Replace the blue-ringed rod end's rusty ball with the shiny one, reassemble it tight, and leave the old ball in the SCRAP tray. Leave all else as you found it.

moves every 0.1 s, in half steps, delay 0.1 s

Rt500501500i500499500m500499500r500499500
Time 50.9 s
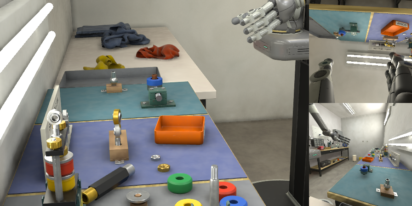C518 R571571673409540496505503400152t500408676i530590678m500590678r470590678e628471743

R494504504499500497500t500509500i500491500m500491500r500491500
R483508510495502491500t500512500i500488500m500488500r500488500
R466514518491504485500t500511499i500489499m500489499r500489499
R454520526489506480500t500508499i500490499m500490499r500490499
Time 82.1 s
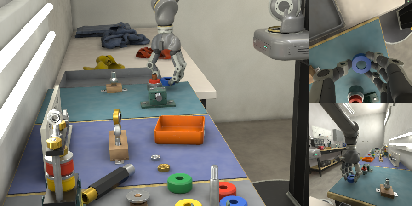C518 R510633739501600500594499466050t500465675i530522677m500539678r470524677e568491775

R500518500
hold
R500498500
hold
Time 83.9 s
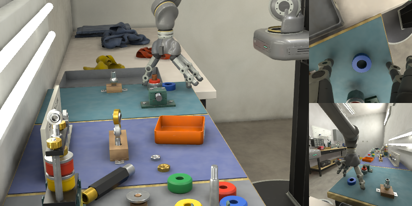C518 R509634739501600500594499466149t500412676i530624657m500584678r470622659e565493775

R500434500t500510500m500489500
R499428493499502502500t500508500m500489500
R494430484497506503500t500507500m500489500
R488444473491510505500t500506500m500489500
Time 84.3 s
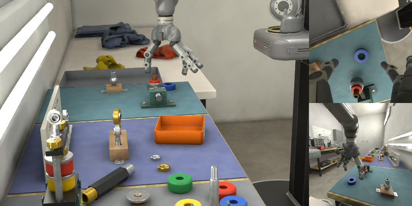C518 R509620738500600499594500465122t500424676i530625657m500569678r470622660e573487775

R484464462486514507500t500507500m500489500
R482482457484516506500t500507500m500488500
R479490454484516506500t500508499m500488500
R479496454483514508500t500509499m500488500
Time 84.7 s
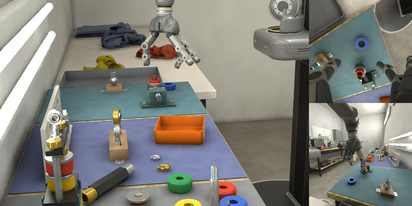C518 R505613729494599490589501455101t500431676i530625657m500556678r470622660e578484775

R483498455482514507500t500509500m500488500
R482498457482514507500t500509500m500488500
R480500456482514505500t500510500m500488500
R483506460485512504500t500510500m500488500
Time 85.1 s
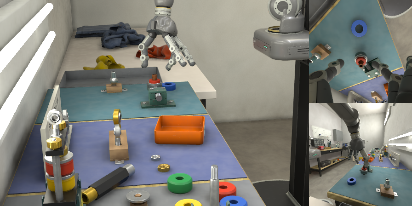C518 R501612719488597478584499445077t500441676i530625657m500542678r470622660e576485775

R488518468487510505500t500510500m500488500
R491524481491508505500t500511500m500489500
R495526491495504502500t500512500m500494500
R499522497t500512500m500496500
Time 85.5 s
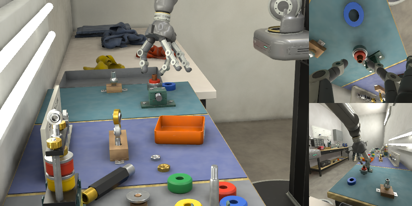C518 R498616713483595472580496440052t500453676i530625657m500528678r470622660e573487775

R502520501t500512500
R500514500t500512500
Rt500501499m500498499
Rt500507498i500497503m500488496r500501499
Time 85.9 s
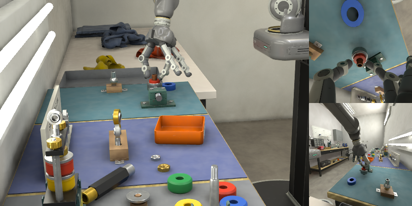C518 R498620712483594471580496440036t500466676i530625657m500526678r470622660e570489775

Rt500504500i500501500m500501500r500503497
Rm500503501
Rt500503501i500501499m500500502
R502500501t500504500
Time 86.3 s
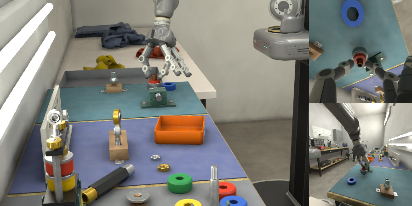C518 R498620712483594471580496440031t500470676i530624657m500524678r470621661e570489775

R501500503501500498500t500505500
Rt500505500m500495500
R500500500t500505500m500495500
Rt500505500m500495500
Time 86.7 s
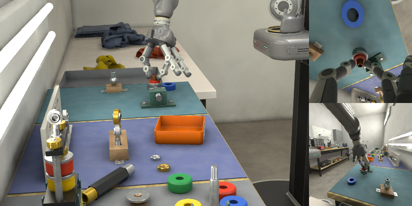C518 R498620713484595472580495440021t500475676i530623658m500519678r470621661e570490776

Rt500505500m500494500
Rt500502500m500499500
Rt500510496i500499500m500483492r500502498
Rt500521491i500496503m500467483r500499501
Rt500529486i500493506m500457473r500495504
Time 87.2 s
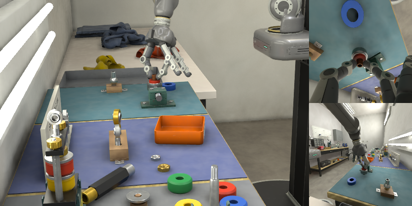C518 R498620713484595472580495440014t500478676i530623659m500516678r470620661e570489775

Rt500525488i500493505m500462478r500492506
Rt500520491i500492505m500469484r500491507
Rt500514495i500492505m500477490r500492506
Rt500512495i500492505m500479491r500492505
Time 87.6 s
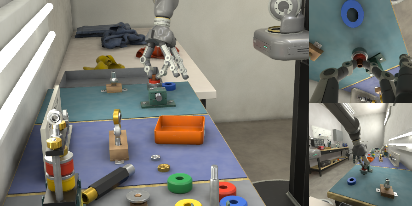C518 R498620713484595472580495440012t500479675i530611668m500514678r470613667e570490775

Ri500492505r500496502
Ri500493504
Rt500513495r500497502
R500496500i500497501m500479491r500494503
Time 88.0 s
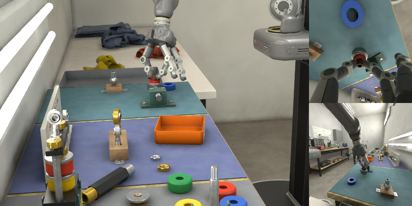C518 R498620713484595472580495440013t500479675i530602673m500515678r470606671e570490775

R500494500
R500492500t500515494i500497501m500476489r500498501
R500490500t500518493i500496501m500472486r500497501
R500488500t500521491m500468483r500497501
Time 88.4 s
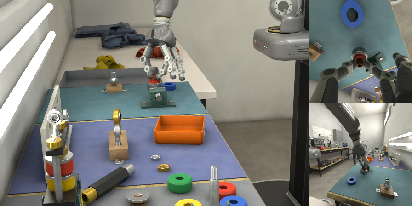C518 R498620713484595472580495440013t500479675i530598675m500515678r470600674e570489775

R499486502t500524489i500498501m500464479
R499488502t500527487m500460476r500496501
R500488500t500529486m500458474
R502490501t500528486
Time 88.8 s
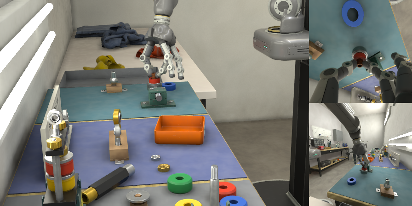C518 R498618713484595472580495440012t500479675i530595676m500514678r470596675e571489776

Rt500525489i500498501m500462478r500499501
R502498501t500520492i500495502m500469484r500496502
Rt500514494i500494502m500477489r500495503
R500498500t500516494i500498501m500474488r500498501
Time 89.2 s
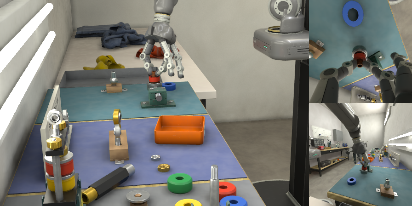C518 R498617713484595472580495440012t500479675i530593677m500514678r470593677e572488776

Rt500519492i500502499m500470484r500501499
R500500500t500524489m500464479r500503499
R500506500t500527487i500503499m500460476r500503499
R502512501t500528486m500458474r500502499
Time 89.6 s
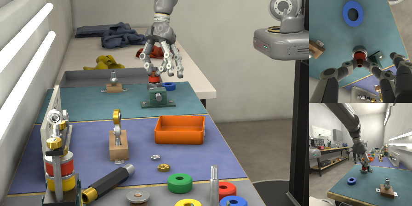C518 R498617713484595472580495440012t500479675i530593677m500514678r470593677e572488776

R502512501
R500508500
hold
hold
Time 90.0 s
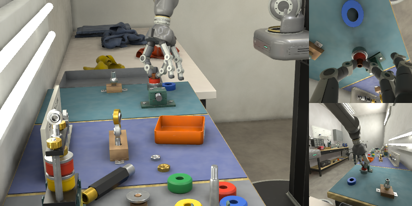C518 R498619713484594472580495440011t500479675i530594677m500514678r470594676e570489776

R500504500t500525488m500461477
Rt500512496m500481492
Rt500499500m500500501
Rt500498500m500501500
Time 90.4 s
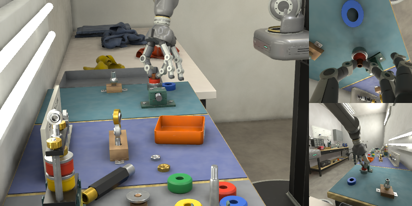C518 R498619713484595472580495440012t500479675i530594677m500515678r470594676e570489776

Rt500497500m500503500
Rt500497499m500504499
Rt500490500i500511494m500514500r500511494
Rt500479500i500519490m500523500r500520489
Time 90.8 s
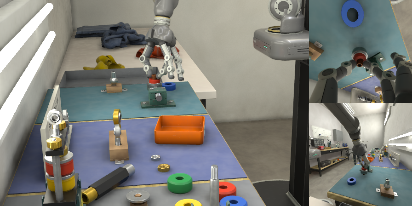C518 R498619713484595472580495440019t500475675i530595677m500518678r470594676e570489776

Rt500482500i500523486m500518500
Rt500491500i500516489m500510500r500515491
Rt500499500i500510491r500512491
Ri500509492r500510492
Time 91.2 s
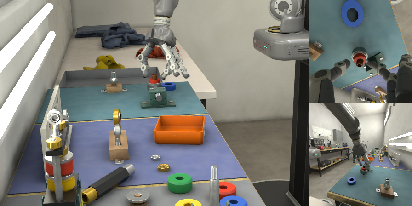C518 R498619713484595472580495440055t500458675i530616664m500537678r470616664e570489776

R500504500i500508493
R500510500501500503500r500504497
R500516500i500503497
R500516500i500505496
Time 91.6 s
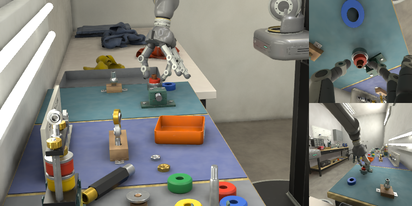C518 R498621713483594472580496440054t500460675i530621661m500537678r470625657e570490775

R500514500
R502510501
hold
hold
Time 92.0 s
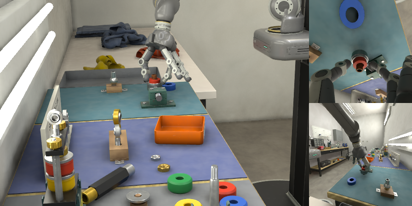C518 R498624713483594472580497440054t500460675i530623659m500537678r470625657e568491775

R498498499502502501500t500501500i500502498m500498500
Rt500509500m500490500
R501498498t500511500m500488500
Rt500511500i500502498m500488500
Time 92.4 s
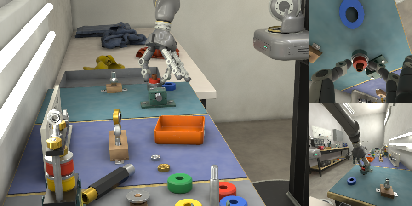C518 R498623712482595473579497439045t500464675i530623659m500532678r470625657e568490774

Rt500506500m500495500
Rt500504499i500502498m500491497
Rt500516495i500499501m500474490r500496503
Rt500527489i500495504m500459480r500493506
Rt500530488i500492506m500457478r500493506
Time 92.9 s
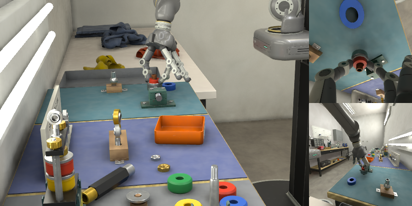C518 R498623712482595473579497439035t500468676i530621660m500527678r470622659e569490773

Rt500531488i500491507m500456478r500492506
Rt500530488i500492506r500492506
Ri500492505r500492506
R500496500i500494504r500492505
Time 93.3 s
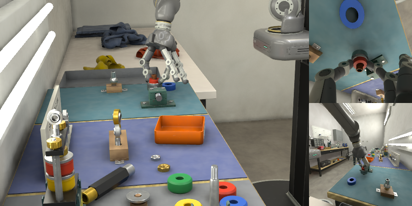C518 R498624713482595473579497439034t500469675i530611668m500526678r470613666e569490773

R500486500i500495503r500492505
R500472500i500494503
R500452500i500496502r500494504
R493442506500504500500t500528489i500495502m500459480r500494503
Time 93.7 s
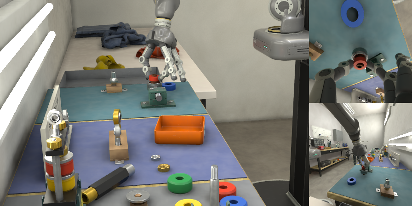C518 R498619712482595473579497439034t500469675i530603673m500526678r470605672e570489774

R464454523500514500500t500522493i500493503m500466486r500494503
R433470543501524498500t500520494m500470488r500497501
R418484553501530498500t500519494i500493503m500471489r500497501
R414490556500532500500t500514496i500495502m500478493r500496501
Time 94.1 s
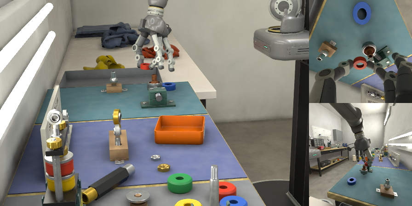C518 R488610719479595476571497429034t500469675i530596675m500526678r470598675e573487775

R414492556500532500500t500516496i500497501m500476492
R411492557502534501500t500519494i500500501m500471489r500497501
R415492554501532503500t500522493i500501500m500467486r500499500
R426492548498528504500t500525491m500463483
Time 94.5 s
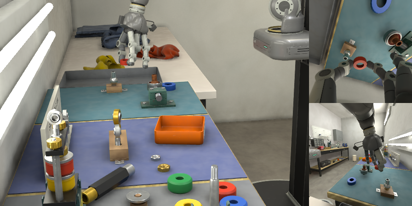C518 R469609732474595482551497414034t500469676i530594677m500527678r470594676e567492774

R446500538499520502500t500527489m500459480
R465506524501514503500t500530488i500501499m500455477r500501500
R483506510
Rt500525491i500499500m500462483r500499501
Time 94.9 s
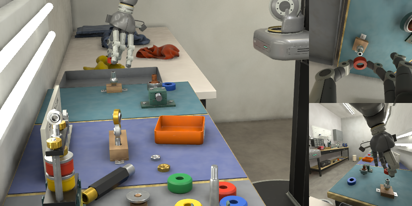C518 R458609739471595485538497408034t500470675i530594677m500527678r470594676e562496774

R502500501500500500500t500519494i500495502m500470488r500494502
Rt500513496m500478492r500495502
R500500500i500499501r500499501
R500502500i500502499r500502499
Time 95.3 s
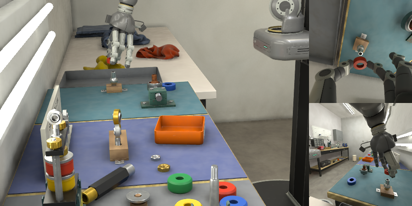C518 R458609739471595485538497408034t500469675i530590678m500527678r470590678e561497774

R500516500
R503532499i500503499m500478493r500502499
R503540499
R500538500
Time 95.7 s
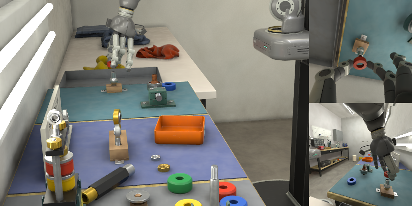C518 R458614739471595485538497408035t500469675i530594677m500527678r470593677e560498774

R500536500
R500532500
R500528500
R502526501
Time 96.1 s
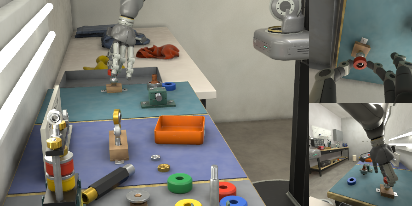C518 R458621739471595485538497408035t500469675i530594677m500527678r470594677e557501774

R502526501
R500524500
R500514500
R500504500
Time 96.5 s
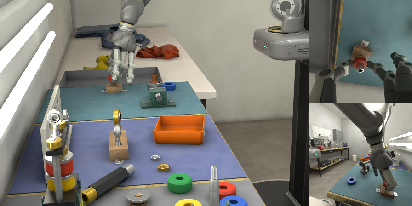C518 R458627739471595485538497408035t500469675i530594677m500527678r470594677e555503774

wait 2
Rt500507498m500488497
Rt500499500m500499500
Rt500498500m500501500
Rt500497500m500502500
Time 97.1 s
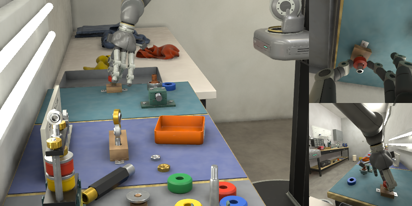C518 R458627739471594485538497408038t500467676i530594677m500529679r470594677e554504774

Rt500497500m500503500
Rt500495500i500509496m500507500r500509496
Rt500497500i500517491r500517491
Ri500521487m500504499r500517491
Ri500518487r500516490
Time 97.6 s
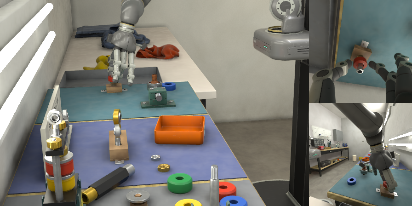C518 R458627739471594485538497408049t500463676i530606671m500535679r470605671e554504774

Ri500512491r500515489
R500490500i500509493r500512491
R500472500i500506495r500508493
R506450496500498500500
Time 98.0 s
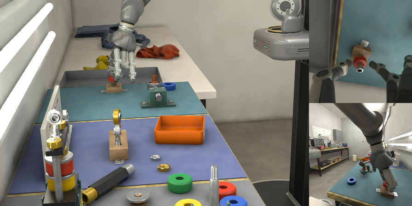C518 R458625739471594485538497408049t500463676i530623659m500535678r470623659e555503774

R516432489500494500500r500502498
R537440475501486498500i500502498r500504496
R567470457501476498500i500503497
R583494445499468497500
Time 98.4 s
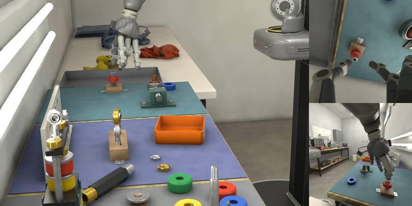C518 R464613735472595483545498411049t500463676i530622659m500535678r470622660e561497774

R589500443499466497500r500505496
R589500441499464497500
R589500441498464499500r500503497
R583506445498468499500
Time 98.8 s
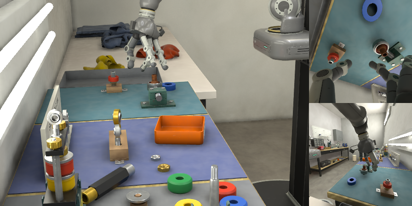C518 R484613722478595476567497426049t500463676i530622659m500536678r470625657e569490775

R574518452496472498500
R552528466496480498500
R524536484498490499500
R506530496
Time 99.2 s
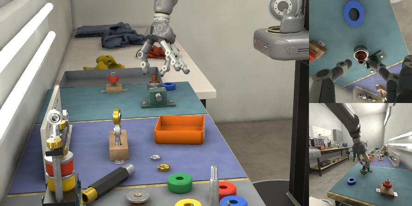C518 R498617713483594472579496439049t500463676i530622659m500536678r470625656e572488776

R500514500
hold
R500500500
hold
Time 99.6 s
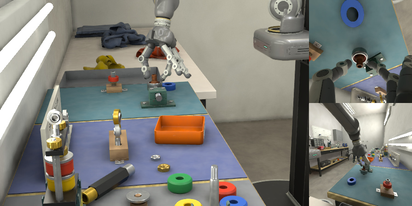C518 R498620712483594471580496440049t500463676i530622659m500536678r470625656e569490776

hold
R499498502t500504500i500503497m500497500
R499498502501500498500m500496500
Rt500504500m500496500
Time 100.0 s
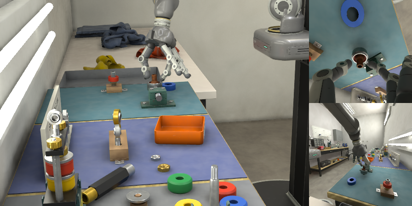C518 R498620713483594471580496440047t500464676i530622660m500534678r470625656e569490776

Rt500504500i500503497m500496500
Rt500504500m500496500
Rt500504500m500496500
Rt500504500m500496500
Rt500504500m500496500
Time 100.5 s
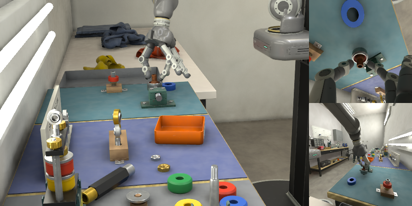C518 R498620713484595472580495440036t500469676i530621660m500529678r470625656e569490776

Rt500504500m500496500
Rt500504500m500496500
Rt500504500m500496500
Rt500504500m500496500
Rt500504500m500496500
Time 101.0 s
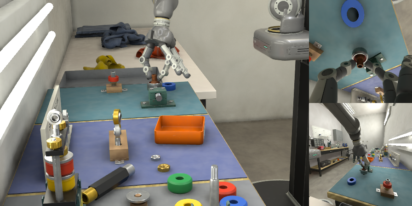C518 R498620713484595472580495440024t500475675i530621660m500523678r470625656e569490776

Rt500504500m500496500
Rt500504500m500496500
Rt500499500m500496500
Rt500499500m500501500
